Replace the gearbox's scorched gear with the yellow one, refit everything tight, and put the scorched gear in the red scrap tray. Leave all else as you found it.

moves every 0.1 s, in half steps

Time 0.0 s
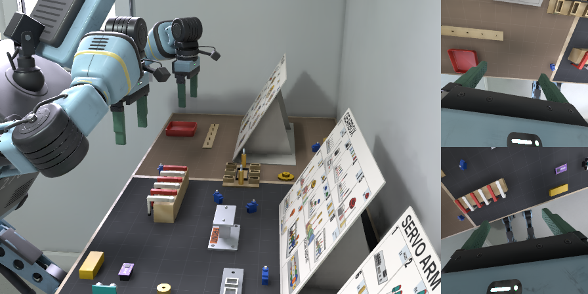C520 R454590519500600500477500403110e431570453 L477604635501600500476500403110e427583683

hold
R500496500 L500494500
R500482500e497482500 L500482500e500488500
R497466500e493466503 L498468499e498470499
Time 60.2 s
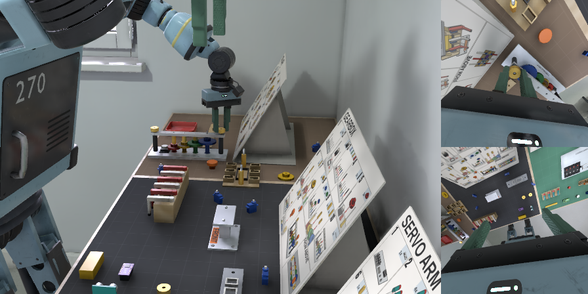C520 R498529462500600500477500403110e460508404 L502625627500600500411500454023e439527637

L500500500501396498500
L500500500501396498500
L500500500502396501500
L500500500502396501500
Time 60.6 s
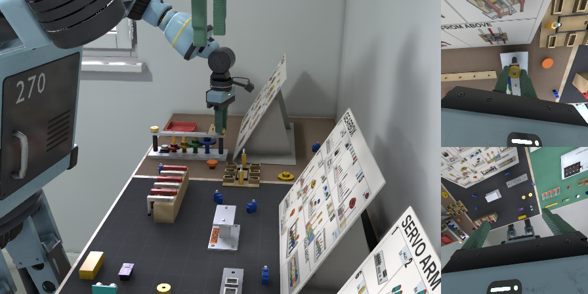C520 R498529462500600500477500403110e460508404 L502625627500600500470500405023e439527637

L500500500503396500500
L500500500501398498500
L500500500501396498500
L500500500502396501500
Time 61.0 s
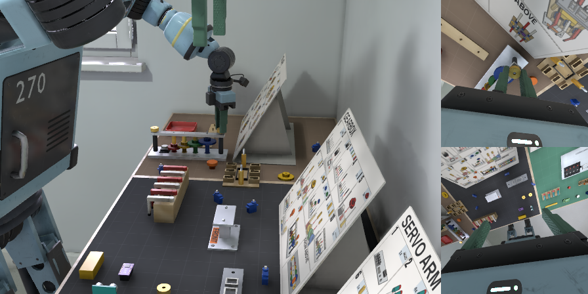C520 R498529462500600500477500403110e460508404 L502625627500600500546500411023e439527637

L500500500502396501500
L500500500503396500500
L500500500503396500500
L500500500502396501500
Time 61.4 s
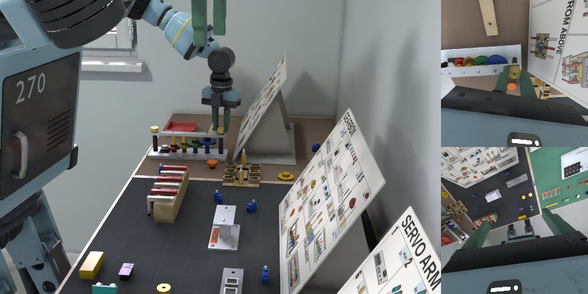C520 R498529462500600500477500403110e460508404 L502625627500600500595500470023e439527637

L500500500500396500500
L500500500502398501500
L500500500502398501500
L500500500501396498500
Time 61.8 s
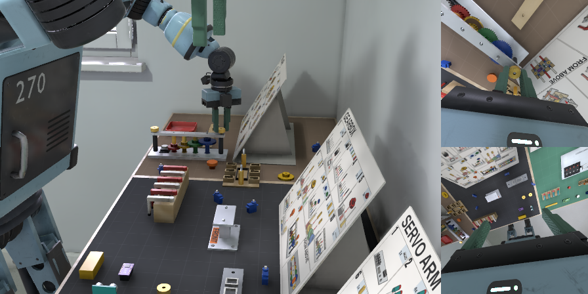C520 R498529462500600500477500403110e460508404 L503625627500600500589500546023e439527637

L500500500500396500500
L500498500500420500500
L500496500500462500500
L500494500500490500500
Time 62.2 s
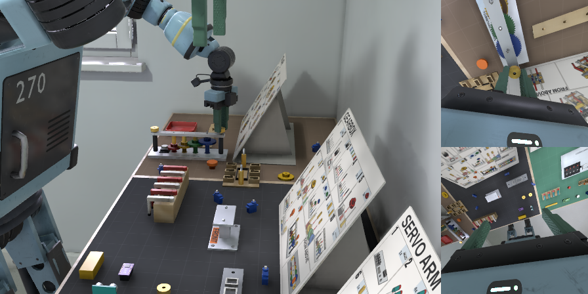C520 R498529462500600500477500403110e460508404 L502624627500600499559500581023e439526637

hold
hold
hold
L500488500
L500474497500502500500
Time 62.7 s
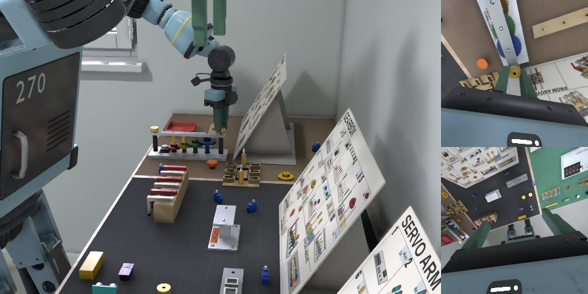C520 R498529462500600500477500403110e460508404 L502623627500600499559500581023e439525637

L496468485500510500500
L491474469500520500500
L485486442502528501500
L481496417500534500500
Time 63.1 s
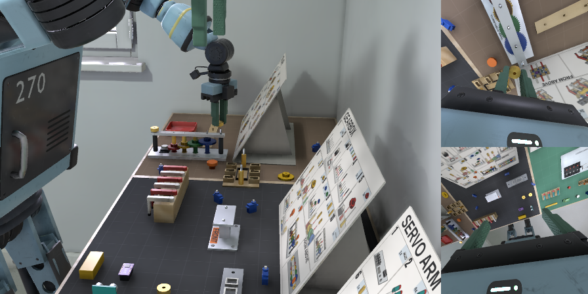C520 R498529462500600500477500403110e460508404 L501618620500600500569500572023e438521637

L477512405499538502500
L476524404499538502500
L477546412500538500500
L482564423500538500500
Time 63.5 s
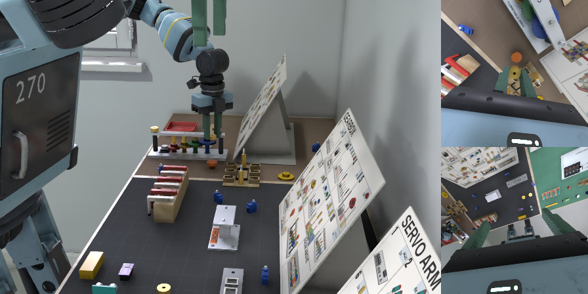C520 R498529462500600500477500403110e460508404 L495623600500600500587500550023e440529637

L485578435500532500500
L487580449500524500500
L491568471500512500500e511558485
L497554490
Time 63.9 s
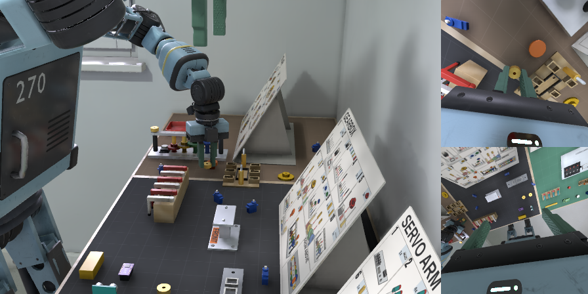C520 R498529462500600500477500403110e460508404 L492640589499600500594501533023e443547634

L501534498
L497524500
L502510501
L500504500
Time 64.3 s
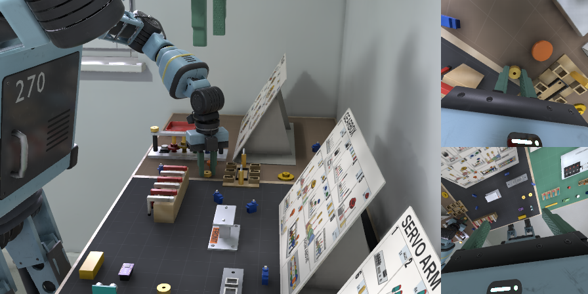C520 R498529462500600500477500403110e459508404 L493645589500600500594500533023e443551633

hold
hold
L500502500
L500500500500500500515
L500500500500500500514
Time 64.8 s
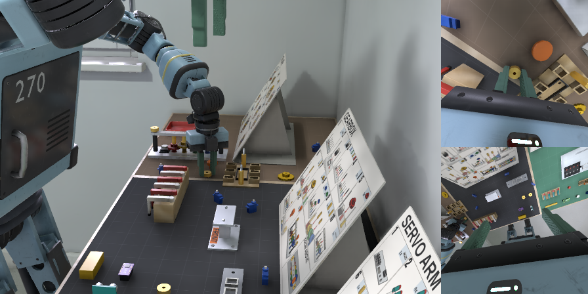C520 R498529462500600500477500403110e460508404 L493645589500600500594500533025e443550633

hold
hold
L500496500500502500500
L500486500500510500500
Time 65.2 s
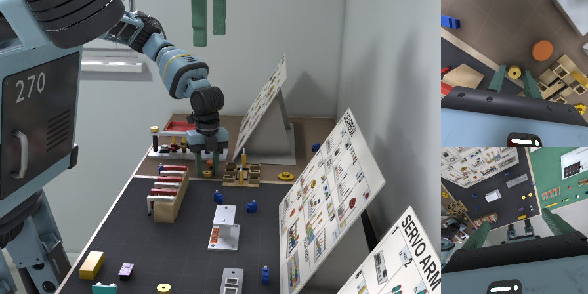C520 R498529462500600500477500403110e460508404 L493644589500600500595500532037e443550633

L499470502500520500500
L493448510500528500500
L483432517500534500500
L466428537499538502500
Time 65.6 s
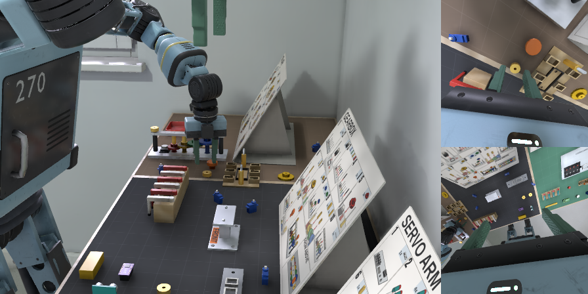C520 R498529462500600500477500403110e460508404 L491634591500600501599500513037e442540636

L449432554499538502500
L436444565499538502500
L431458571499538502500
L428474576500538500500
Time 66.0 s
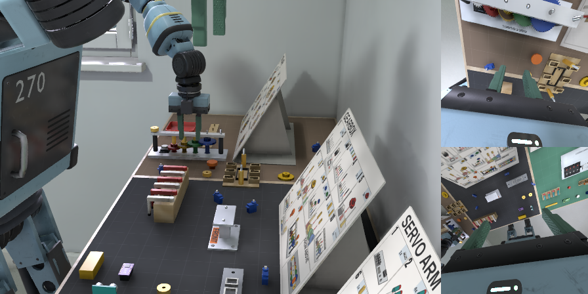C520 R498529462500600500477500403110e460508404 L478622604500600500599500484037e435511636

L427486578500538500500
L424494578499538502500
L424496578499538502500
L429496575500538500500
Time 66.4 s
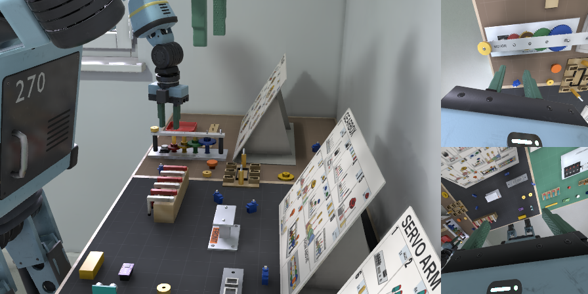C520 R498529462500600500477500403110e460508404 L461620621500600500590500456037e430494632

L438498566500536500500
L453498548499532502500
L471498531500530503500
L488500513502550501500
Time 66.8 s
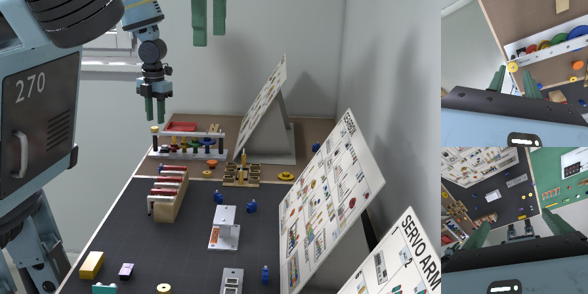C520 R498529462500600500477500403110e460508404 L451619632500600500576500435037e427491630

L496500505500572500500
L500500500499580502500
L500500500499582502500
L500502500500584500500
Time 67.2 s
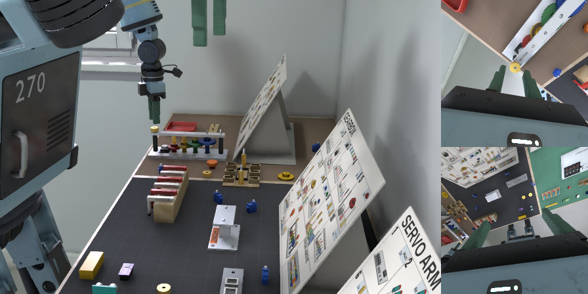C520 R498529462500600500477500403110e460508404 L451619633500600500529500404037e425491631

L500500500500584500500
L500500500500584500500
L500500500500578500500
L500500500500548500500
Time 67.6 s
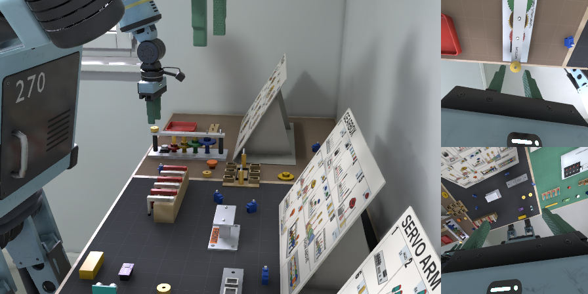C520 R498529462500600500477500403110e460508404 L451619633500600500467500405037e423492632

hold
L500500500
hold
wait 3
L500506500
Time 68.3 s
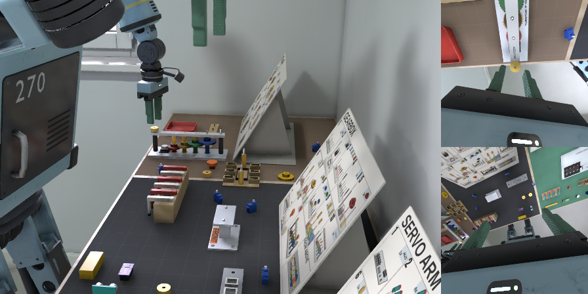C520 R498529462500600500477500403110e460508404 L451619633500600500461500408037e423492632

L500514497500498500500
L500522497500496500500
L500526497500496500500
L498524499500496500500
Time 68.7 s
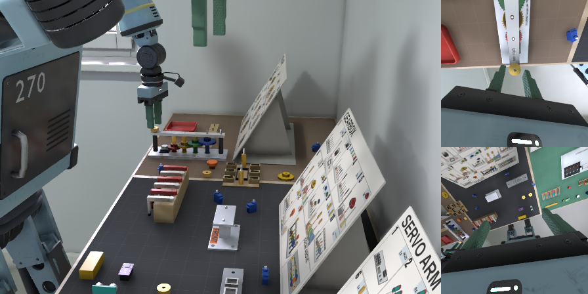C520 R498529462500600500477500403110e460508404 L451623632500600500463500407037e425495633

L500518500500496500500
L500508500
hold
hold
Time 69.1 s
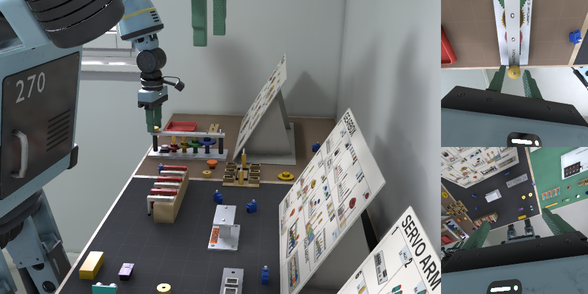C520 R498529462500600500477500403110e460508404 L451626632500600500465500406037e426497634

L500500500500500500476
hold
hold
hold
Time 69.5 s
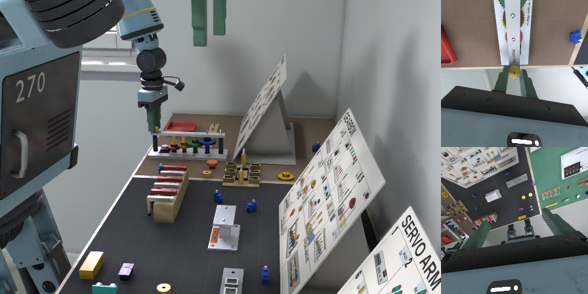C520 R498529462500600500477500403110e460508404 L451626632500600500465500406024e426497634

L500500500500494500500
L500500500500458500500
L500500500500420500500
L500500500500402500500e486506502
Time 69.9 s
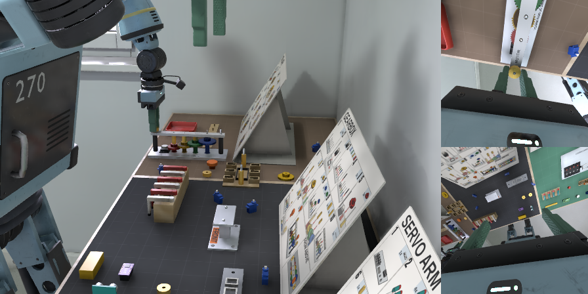C520 R498529462500600500477500403110e460508404 L451626632500600500495500400024e426498634

L500500500500400500500
L500500500500400500500
L500500500501400498500e489504505
L500500500503400500500
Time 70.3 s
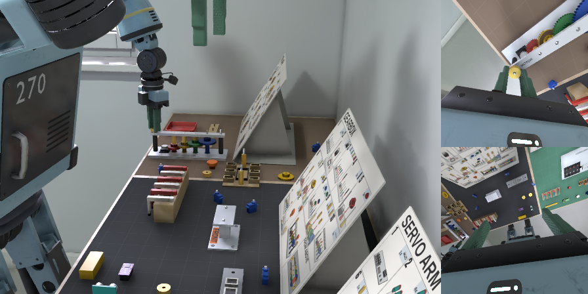C520 R498529462500600500477500403110e460508404 L451626632500600500565500424024e423498634

L500500500500400500500
L499500502500398500500
L499500502500400500500
L499500502500400500500e486506502
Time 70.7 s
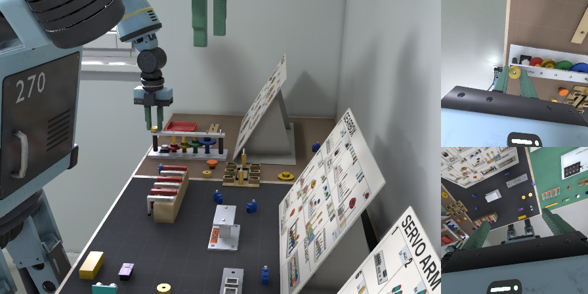C520 R498529462500600500477500403110e460508404 L451626632500600500599500490024e421499635

L499500502501400498500
L497500500503400500500
L497500500502398501500
L498500499500400500500
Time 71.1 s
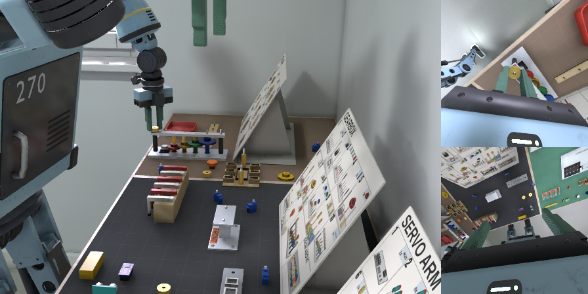C520 R498529462500600500477500403110e460508404 L451626632500600500579500561023e419500635

L498500499500408500500e486506502
L498500499500442500500
L498500499500478500500
hold
